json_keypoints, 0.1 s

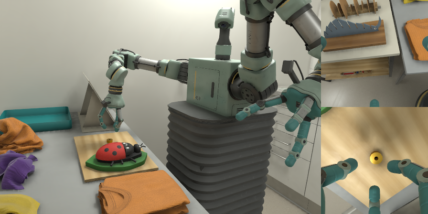R 435 -219 86, 11 0 -99, 26 -97 3, 48, tips 0 -37 147, 26 15 147, -26 15 147. L 309 498 269, 79 -2 -62, 18 -95 26, 142, tips 0 82 147, 71 -41 147, -71 -41 147. Base. Camera 761 832 444, -46 -85 -24, -88 47 3
{"right": {"points": [422.2, -218.8, 204.9, 426.6, -186.2, 84.5, 444.1, -252.1, 86.7], "thumb": [0.0, -36.6, 147.0], "index": [26.0, 15.1, 146.6], "middle": [-25.8, 14.9, 146.7]}, "left": {"points": [214.7, 500.3, 343.1, 323.7, 420.9, 290.2, 294.8, 574.8, 248.2], "thumb": [0.0, 82.0, 146.6], "index": [71.1, -41.0, 146.5], "middle": [-71.1, -41.0, 146.5]}, "base": [0.0, 0.0, 0.000]}

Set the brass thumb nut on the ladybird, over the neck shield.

{"right": {"points": [439.9, -218.5, 183.3, 435.6, -189.6, 63.0, 451.3, -248.5, 63.7], "thumb": [0.0, -34.6, 146.0], "index": [23.0, 13.1, 145.6], "middle": [-22.7, 12.9, 145.7]}, "left": {"points": [214.7, 500.1, 343.2, 323.7, 420.8, 290.3, 294.8, 574.6, 248.3]}, "base": [0.0, -0.1, 0.000]}
